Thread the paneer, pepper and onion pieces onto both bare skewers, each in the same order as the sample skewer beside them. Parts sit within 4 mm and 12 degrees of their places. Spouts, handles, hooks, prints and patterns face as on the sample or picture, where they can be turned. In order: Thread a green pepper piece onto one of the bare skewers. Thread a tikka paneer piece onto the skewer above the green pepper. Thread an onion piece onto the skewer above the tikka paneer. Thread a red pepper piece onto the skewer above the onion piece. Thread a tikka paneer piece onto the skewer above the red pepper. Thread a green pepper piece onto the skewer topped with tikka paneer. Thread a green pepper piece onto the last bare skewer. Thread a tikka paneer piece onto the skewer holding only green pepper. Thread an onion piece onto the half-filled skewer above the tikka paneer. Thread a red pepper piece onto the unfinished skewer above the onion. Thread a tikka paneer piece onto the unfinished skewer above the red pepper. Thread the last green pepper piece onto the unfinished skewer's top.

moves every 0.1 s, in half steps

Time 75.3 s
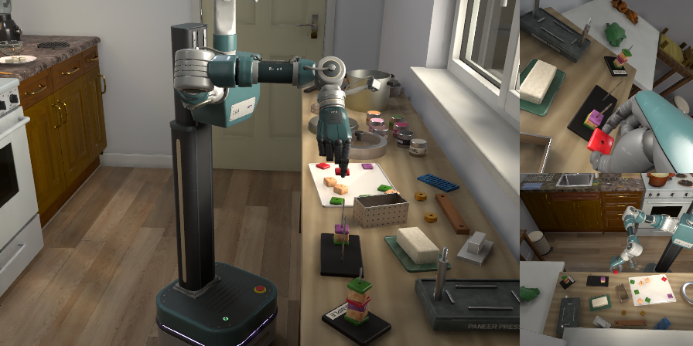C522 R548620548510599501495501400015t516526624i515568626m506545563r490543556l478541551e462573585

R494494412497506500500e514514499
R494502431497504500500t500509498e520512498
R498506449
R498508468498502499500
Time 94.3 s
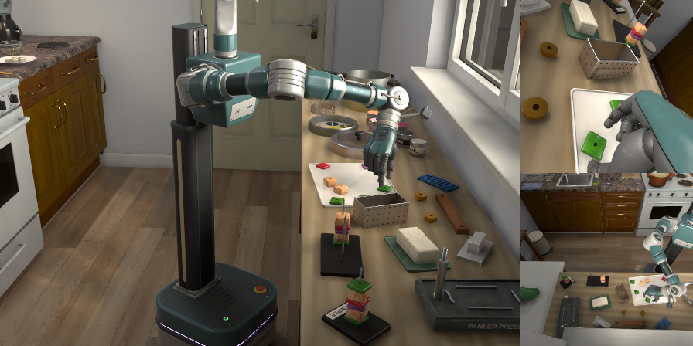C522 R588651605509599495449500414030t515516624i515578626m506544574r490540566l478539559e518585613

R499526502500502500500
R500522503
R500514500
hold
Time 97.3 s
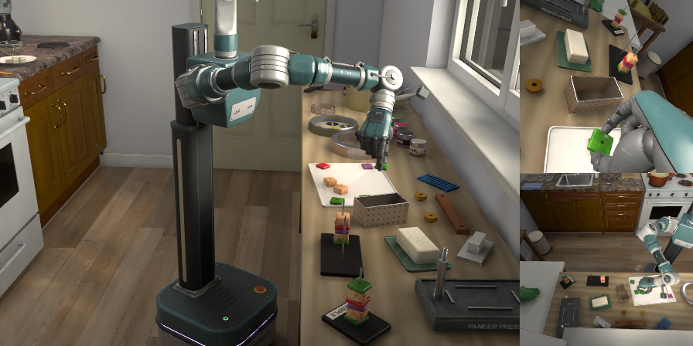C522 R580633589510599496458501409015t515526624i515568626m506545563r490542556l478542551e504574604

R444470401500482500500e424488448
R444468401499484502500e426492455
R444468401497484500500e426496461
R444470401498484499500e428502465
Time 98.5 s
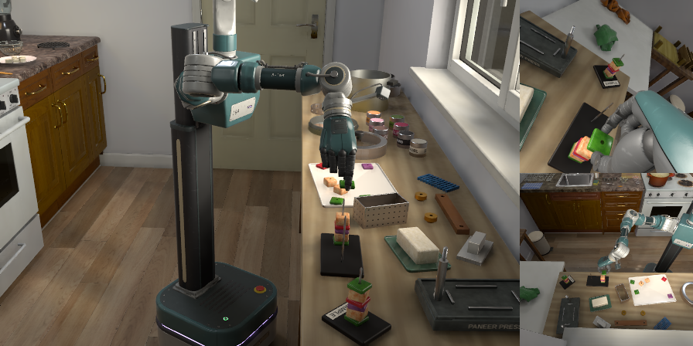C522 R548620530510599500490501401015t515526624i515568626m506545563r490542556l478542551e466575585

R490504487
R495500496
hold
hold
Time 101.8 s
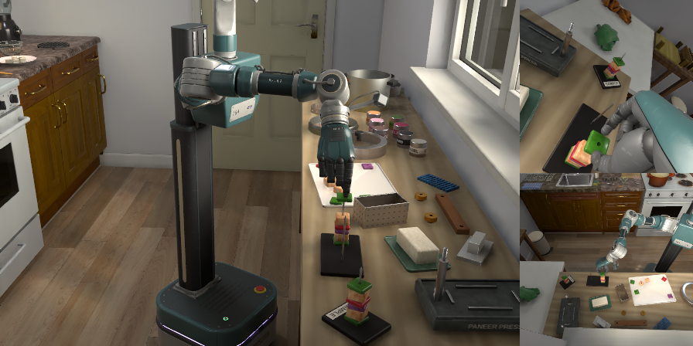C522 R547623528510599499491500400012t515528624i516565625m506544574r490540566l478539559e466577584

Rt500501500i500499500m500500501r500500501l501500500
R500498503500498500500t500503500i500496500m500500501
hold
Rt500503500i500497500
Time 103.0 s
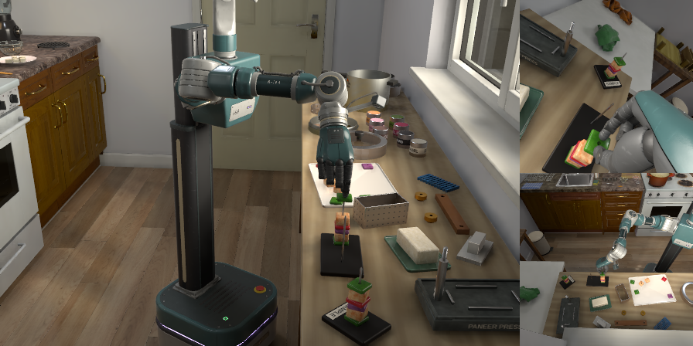C522 R547625528511599499492500400002t515534624i516557625m507544574r490540566l479539560e465577584

R500540503
R500548503
R500548503t501500500m500500499e503510497
R499542504e500508497
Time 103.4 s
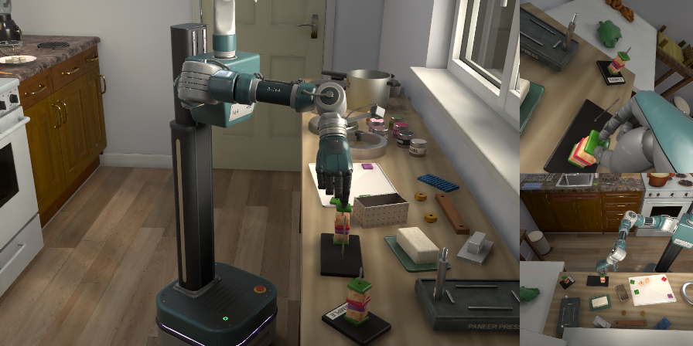C522 R547631528511599499491500400001t514534624i516557625m506544573r490540565l478539558e465579583

R501532506t501500500
R499528504i500502500
R499522504
R499518504
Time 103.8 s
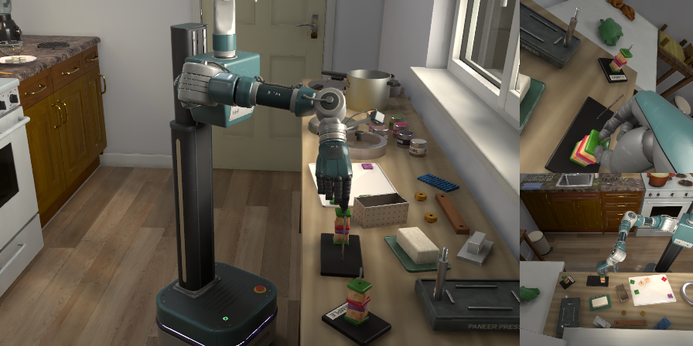C522 R547633528511599499491500400001t514534624i516557625m506544572r490540565l479539558e465580583

hold
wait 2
R500518503
R500520503
hold
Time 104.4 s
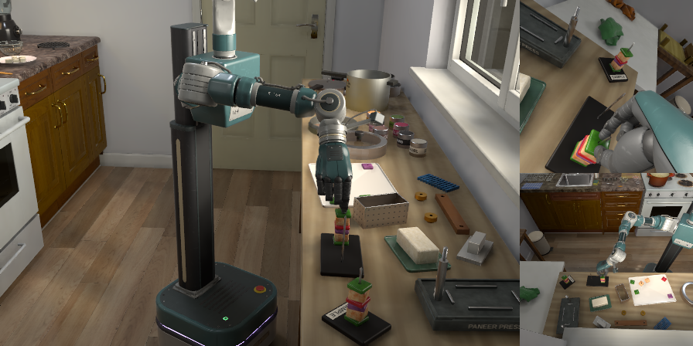C522 R547634528511599499491500400001t514534624i516557625m506544572r490540565l479539558e465581583

hold
R501506506
R501494506t501495501i499506501
R501472506t501487501i499514501m500500501r500500501l500500501
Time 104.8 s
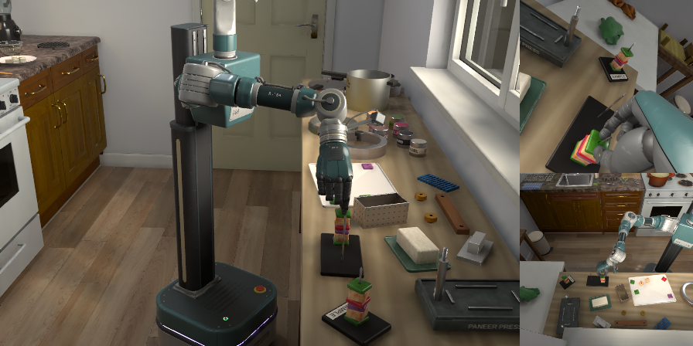C522 R547634528510599500491501400005t515532624i516561625m506544572r490540565l478539558e466580583

R501448508t500483501i499518501m500500502
R507436526498498499500t500487500i499514500r500500501
R518442548498496499500
R531470576500494500500e512476510
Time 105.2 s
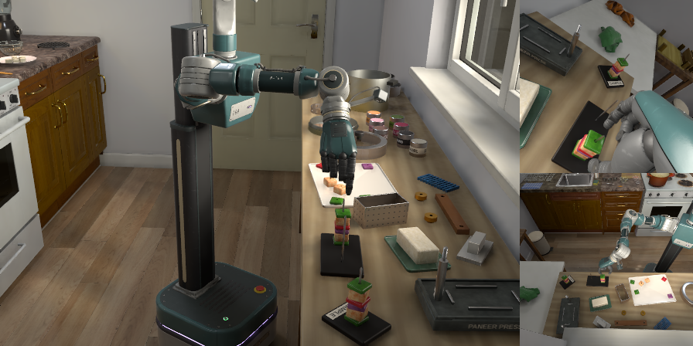C522 R550621535511599499494500400029t515517624i515577626m506544574r490540566l478539559e465576584

R540500597500490500500l501500501e515480510
R542518604499488502500t500499500
R540522602500488500500
R540524602502490501500
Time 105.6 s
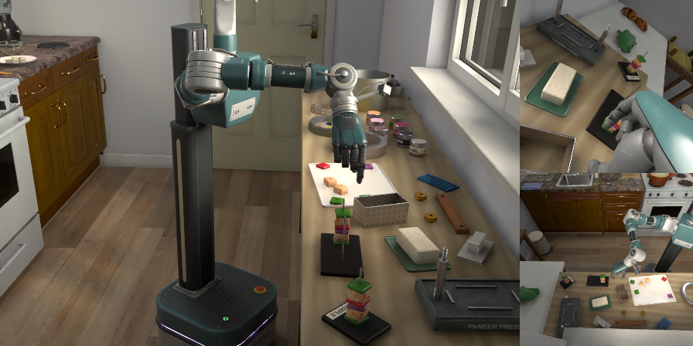C522 R559625557511599500502499400030t515516624i515578626m506544574r490540566l479539560e469573586

R542524604502490501500e537494512
R543528602500488500500e541496513
R541534598501488498500e544502513
R535550587503488500500e542508511
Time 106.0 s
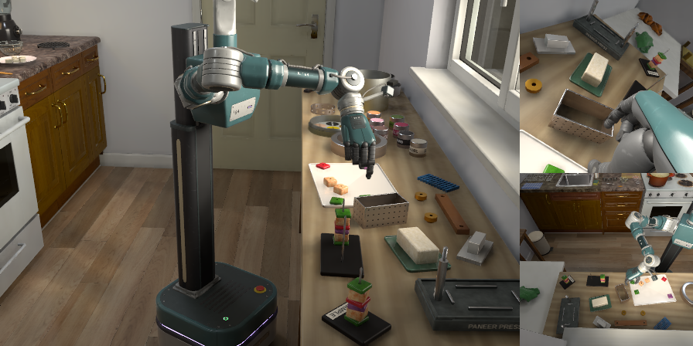C522 R568632578511599501510500401030t515516624i515578626m506544574r490540566l479539560e478572589

R528562574500490500500
R518566554500492500500
R514560537500494500500
R508546522
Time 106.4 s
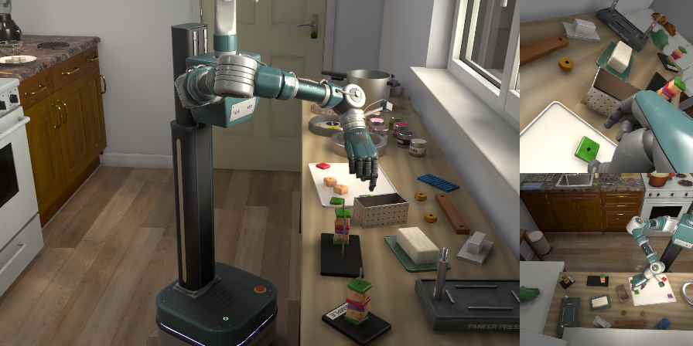C522 R572646588510599501516500401030t515516624i515578626m506544574r490540566l479539560e485577590

R504530514
R502514507
hold
hold
hold
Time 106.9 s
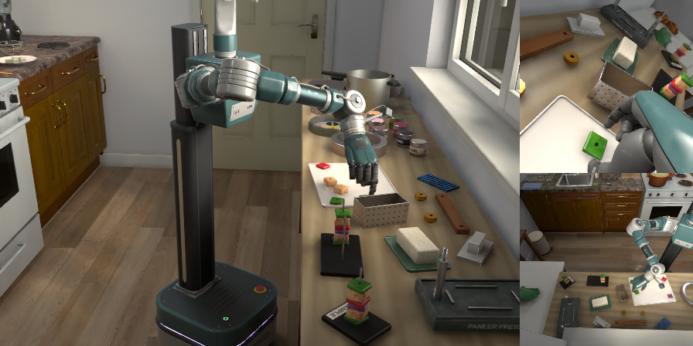C522 R573649589510599501516500401030t515516624i515578626m506544574r490540566l479539560e487579590

R497506503
R497514503501502498500
R499522502
R499524502
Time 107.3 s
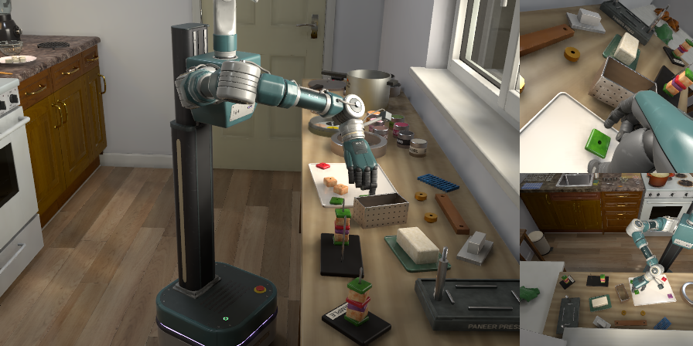C522 R573653589511599502515500401030t515516624i515578626m506544574r490540566l479539560e487580590

R497520503e507508501
R497514503e506502502
R499506502500500500500
hold
R499502502
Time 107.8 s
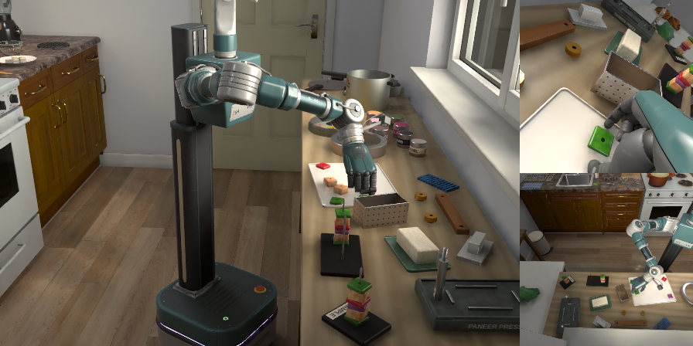C522 R573655589511599502515500401030t515516624i515578625m506544574r490540566l479539560e488581590

hold
Rt500503500i500497500
Rt500509500i500491500
Rt500512500i500488500
Rt500512500i501487500
Rt500511500i501486500
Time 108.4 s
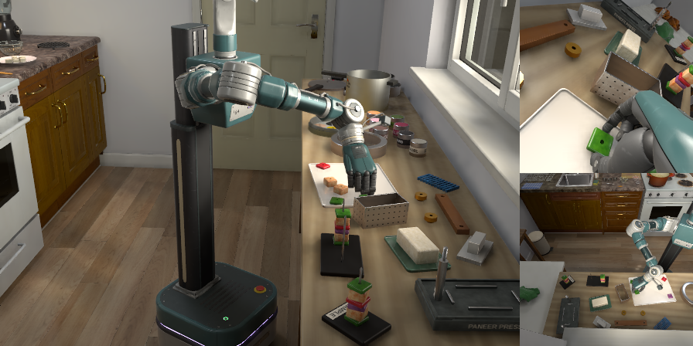C522 R573655589511599502515500401017t515525625i515570626m506544574r490540566l479539560e488581590

Rt501501499i501495499
Rt501505498i502491497m500500498r500500498l500500498
Rt501509497i502489496m500500497r500500497
Ri501490497m500500497r500500497l501500497
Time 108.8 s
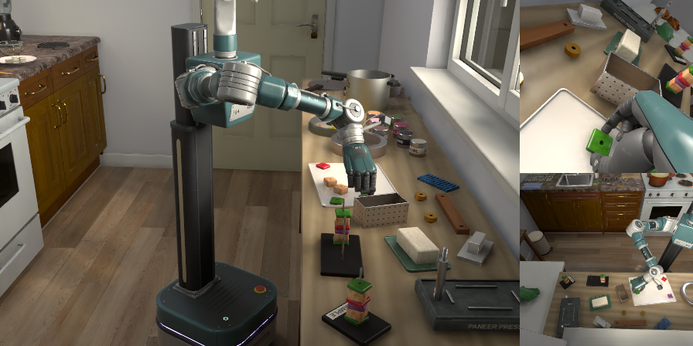C522 R572655589511599502515500401016t515525624i516567626m507544573r490540564l479539558e488581590

Rt501511498i501490498m500500497r500500497
Rm500500497r500500497l501500498
Rm500500497r500500497l500500498
Rt501511497m500500497r500500497l500500498
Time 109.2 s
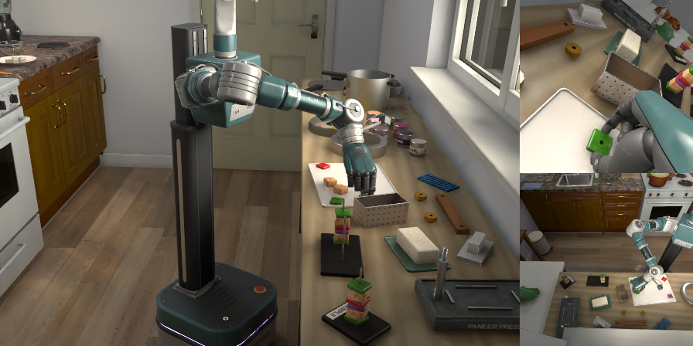C522 R572655589511599502515500401015t515525624i515567626m507544569r490540561l479539555e488581590

R499500504
R499490504m500500497r500501497l500501498
R500476503
R499454502t501510498i501489497m500500497l500501498
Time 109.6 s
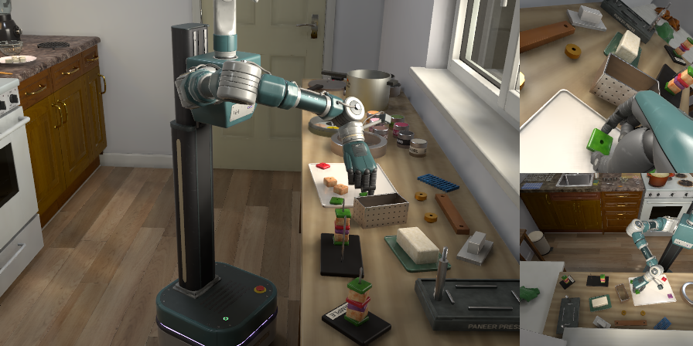C522 R573653589511599502515500401014t515526624i515567626m507544565r491540558l479540553e488580590

R497436500500502500500
R493422487500504500500m500501498r499501499l500501499e482468503
R486420463500506500500e472468500
R473434432500508500500e459482490
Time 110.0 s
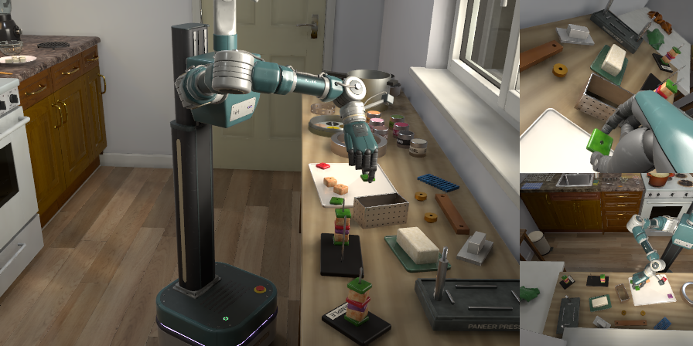C522 R571638585511599502512500401015t515526624i515567626m507545563r490541556l478541552e483574590

R463452403500508500500r500502499e450498482
R457464391499508502500e450504482
R457466391499508502500e457506486
R459464392498510499500e463506488
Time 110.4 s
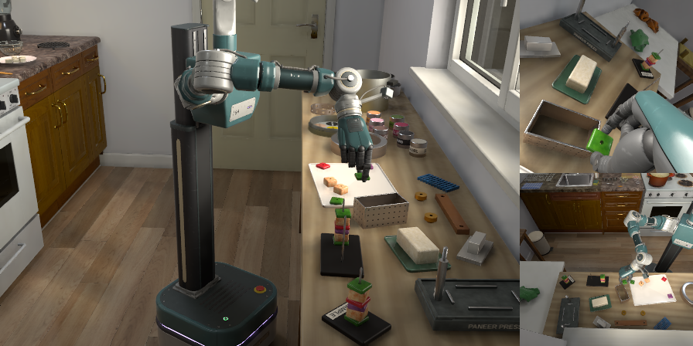C522 R562629562510599502506501400015t515526624i515567626m507545563r490543556l478542551e472573587

R458464393498510499500e472506490
R458464393499508502500e479506494
R459464392499508502500e491508495
R459464392498510499500e500508497
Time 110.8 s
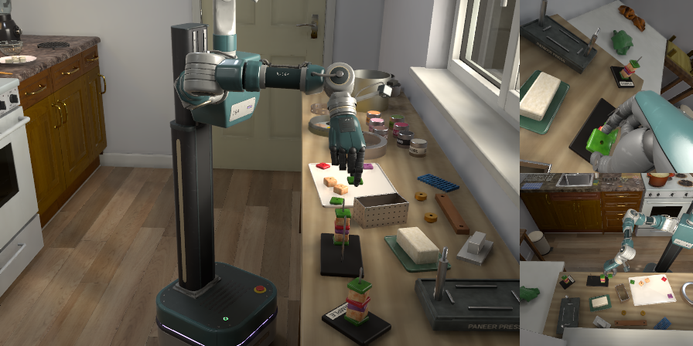C522 R553621538510599501500501400015t515526624i515567626m507545563r490543556l478542551e467574585

R458466393498510499500e508508499
R460470400497508500500e520510501
R467480411497506500500e530512501
R472492426498506499500
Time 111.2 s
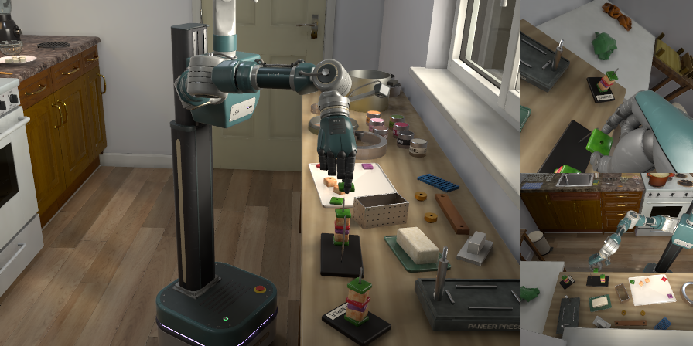C522 R545615515510599500493501400015t515526624i515567626m507545563r490543556l478542551e471576585

R477502443498506499500
R483506461
R489506476
R493504489
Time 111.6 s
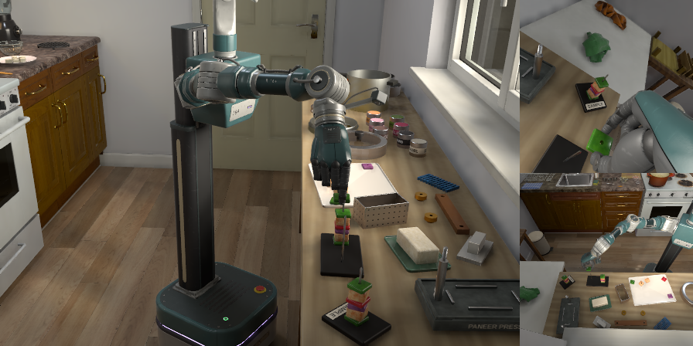C522 R541616504511599500491501400015t515526624i515567626m507545563r490543556l478542551e476579586

hold
hold
hold
hold
hold
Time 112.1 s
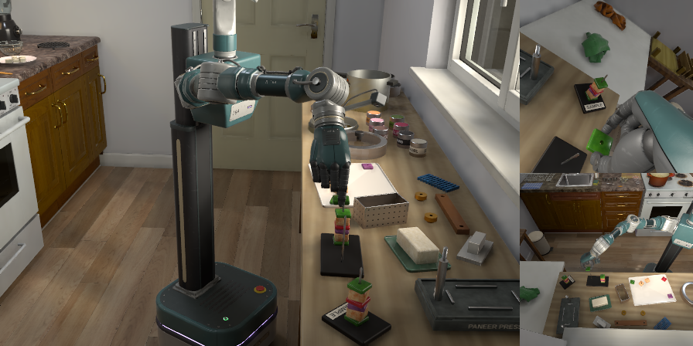C522 R541617504511599500491501400015t515526624i515567626m507545563r490543556l478542551e476580586

R507508513
R515518520
R516528518
R513532516
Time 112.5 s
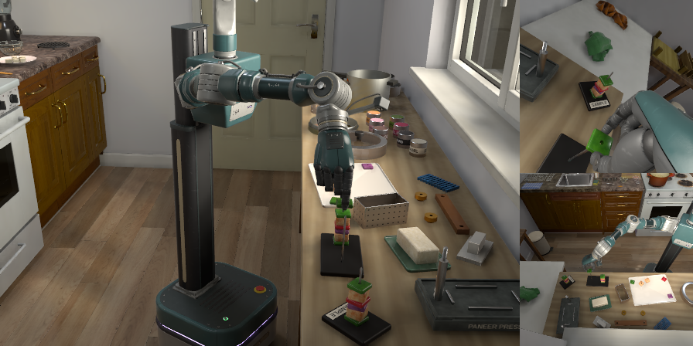C522 R543620506511599499491500400015t515526624i515567626m507545563r490543556l478542551e476581585

R506526512
R499514507
R499510504
R499508504
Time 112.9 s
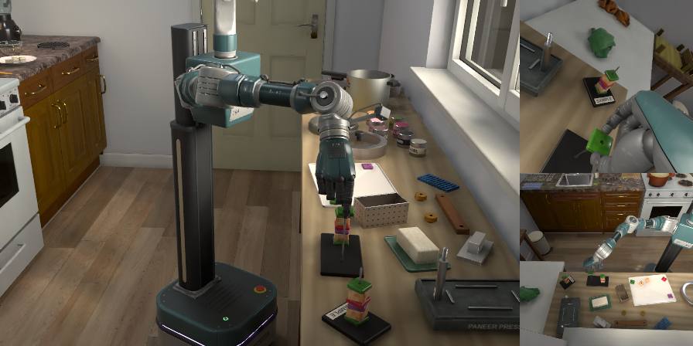C522 R544625507511599499491500400015t515526624i515567626m507545563r490543556l478542551e475582584

R499508504
R499506504
R499506504
R499506504
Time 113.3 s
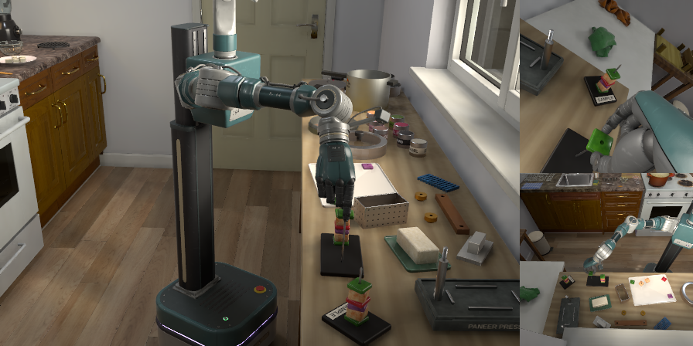C522 R544627507511599499491500400015t515526624i515567625m507545563r490543556l478542551e475583584

hold
hold
Rt500508498i501492498
R500502503t500503500i500497500
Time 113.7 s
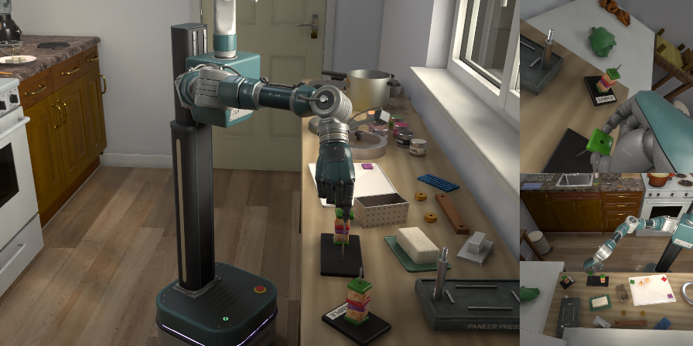C522 R544627507511599499491500400015t515526624i515567625m507545563r490543556l478542551e475583584

R500500503t500499500i500501500
R499496504t500499500i500501500
R499490504t500498500i500502500
R499484504t500498500i500502500
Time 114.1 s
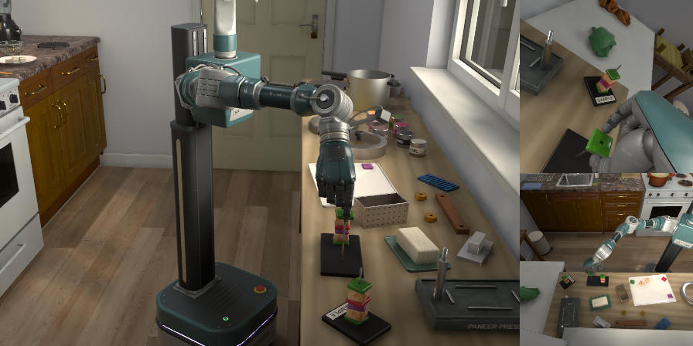C522 R544626507511599500491501400019t515523624i515569626m507545563r490543556l478542551e475583584

R499482504t500498500i500502500
R499484504t500499500i500502500m500499503r500499502l500499502
R499490504m500499507r500497503l500498504
Rm500498507r500498506l500499503
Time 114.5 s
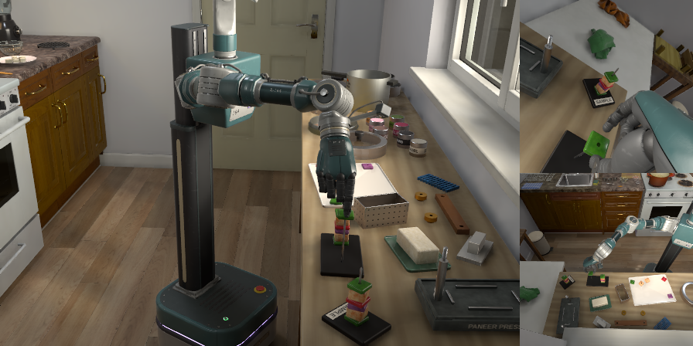C522 R544623507511599499491500400021t515522624i515572626m507544568r490541558l478540554e475582585

Rm500500506r500499504l501498503
Rm500500505l501498503
Rm500500502r500500502l501499503
Rm499500502r500500502
Rr500500502
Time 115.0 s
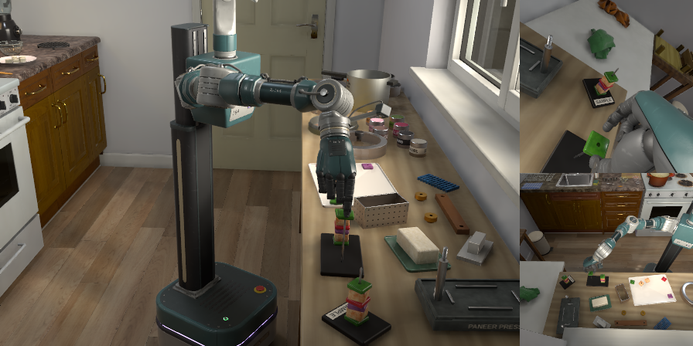C522 R544623507511599499491500400021t515522624i515572626m506543573r490540563l479538558e475582585

R498496506r500500502l500500501
Rr500500502
Rr500500502l500501501
hold
hold
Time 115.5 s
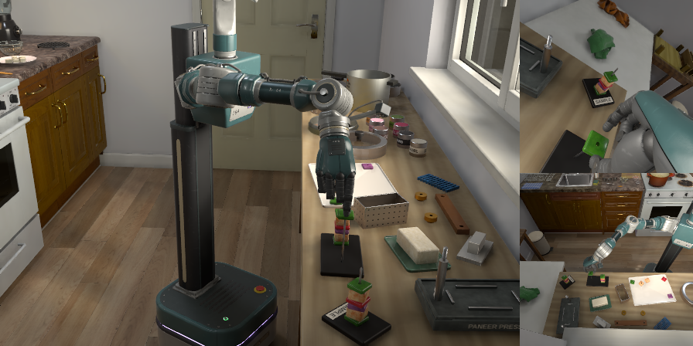C522 R544623507511599499491500400021t515522624i515572626m506543574r490540566l479539559e475582585

R497500503498502496500t500506500i500493500e497498500
R496500505496504489500t500511500i501488500e480496496
R493498505498504483500t500504499i500495499
R493498505500500482500t501509498i501491497m500500498r500500498l500500498
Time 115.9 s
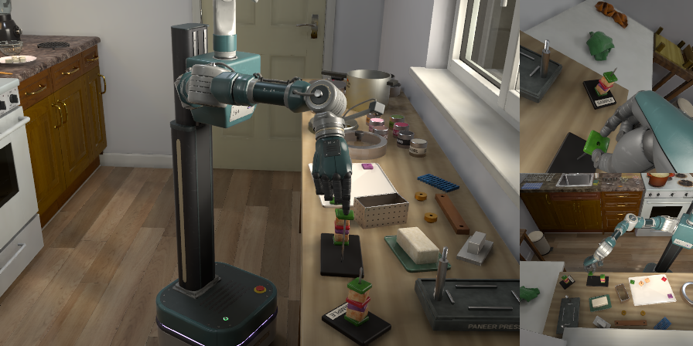C522 R544623507520598498489500401009t515529624i516563625m506543574r490540566l479539559e470581584

R496498505498500483500t500503500i500497500m500500501r499500500l501500500
R496498505497500487500t500501501r500500501l500500501
Rt500501501r500500501
R499498504500500497500t500503499i500496499m500501500
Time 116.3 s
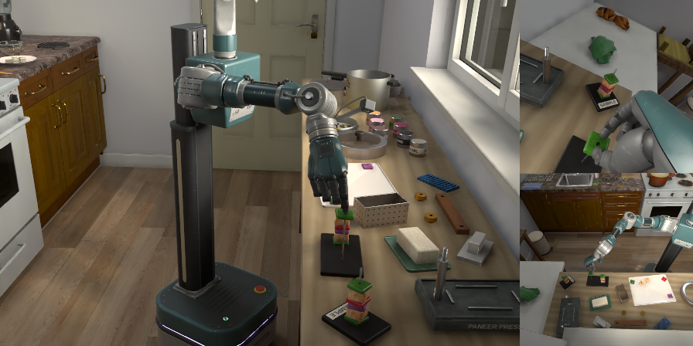C522 R544623507527596497489500401004t515533624i516560626m506543574r490540566l478539560e464582582

Rt500501500i500499500
Ri500501500
hold
R499504502
R499508502
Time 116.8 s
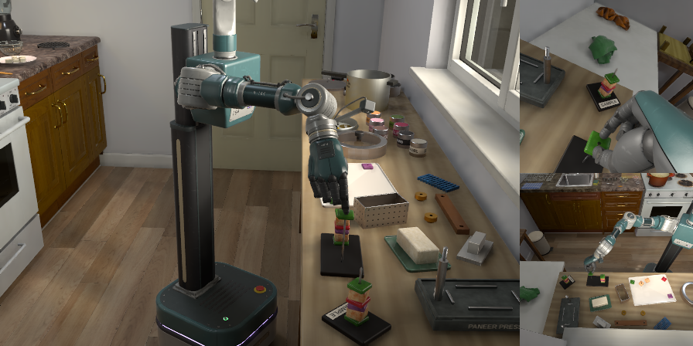C522 R544624507527596497489500401004t515533624i516560625m506544574r490540566l478539560e464582582

R499510504
R499514504t500501500
R500526503
R500542503
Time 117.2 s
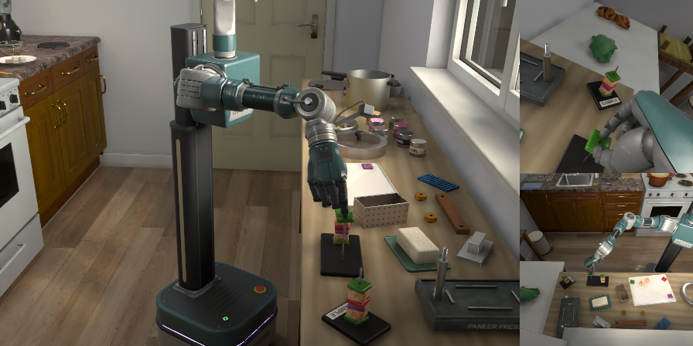C522 R544627507528596496489499401003t516534624i516560625m506544574r490540566l478539560e464583582

R500552503t499500500
R500558503
R499560504
R499560504e503516497
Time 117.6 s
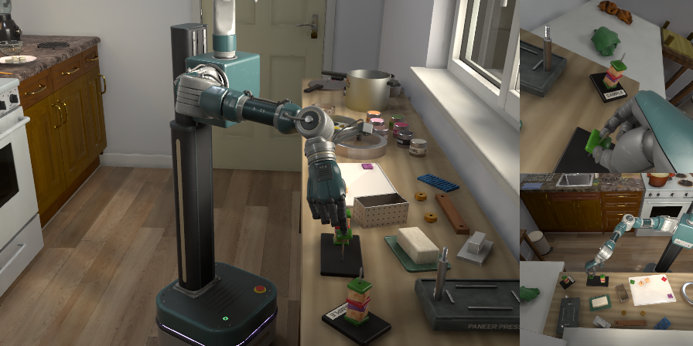C522 R544637507528596496489499401004t515534624i516560625m506544574r490540566l478539560e464587581

R499560504
R499558504i499500500
R499556504
R499548504t499500500
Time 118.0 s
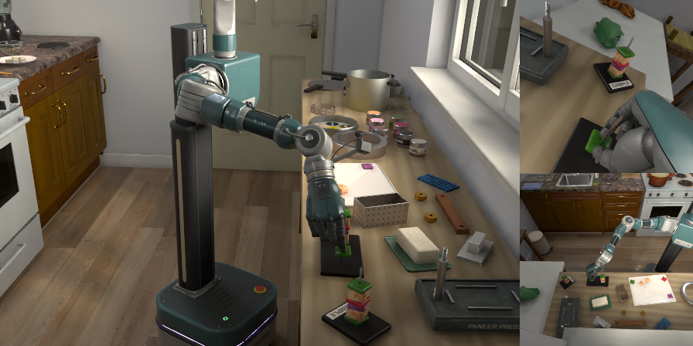C522 R544647507528596496489499401004t515534624i516560625m506544574r490540566l478539560e464590580

R499538504
R502528504
R502520504
R503516505
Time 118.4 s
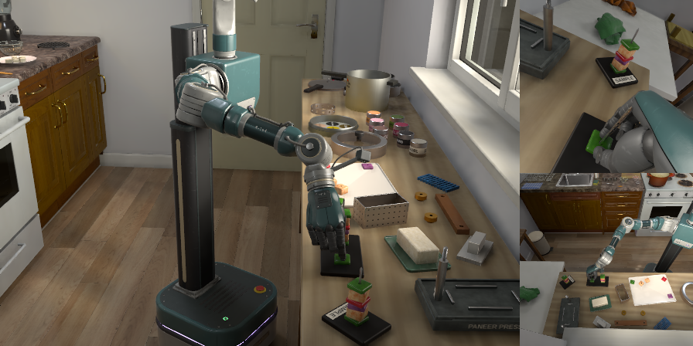C522 R544651507528596496489499401003t515534624i516560625m506544574r490540566l478539560e465592580

hold
hold
R499502504t500497500i499503500
R496492505t500490500i498510500
R496470505t501482500i499518500
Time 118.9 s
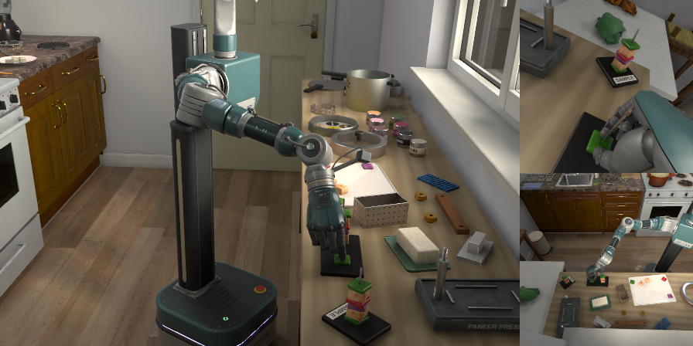C522 R544651507527596497489500401008t514530624i515563625m506544574r490540566l478539560e465592580

R498446506t500483500i499518500
R498422506t500491500i500509500e502470504
R499406504e507462508
R503394513500504503500i501499500
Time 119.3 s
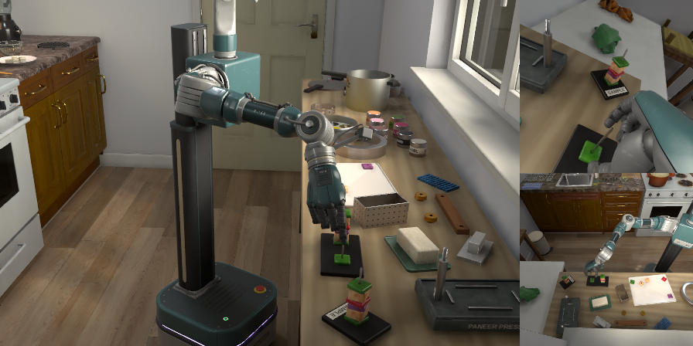C522 R544636508527596497489500401031t514515624i515579625m506544574r490540566l478539560e464586581

R504396529500512503500
R508430566502520504500i500499500
R513470601503524505500e502468510
R516500616503526505500e504472511
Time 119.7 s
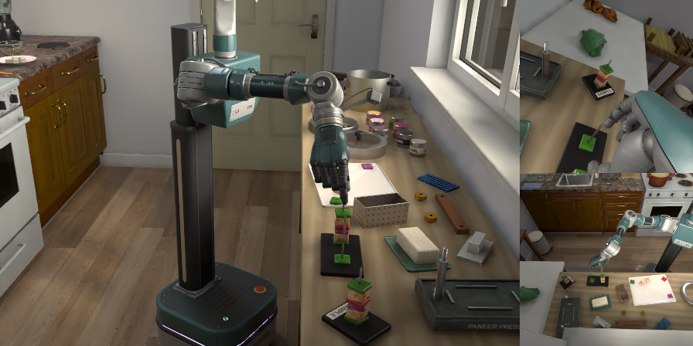C522 R546621520524597495476501403031t515515624i515578625m506544574r490540566l478539560e464577584

R515512621503528505500
R515518621503528505500
R517518619503528505500
R517518619505526507500e546484517
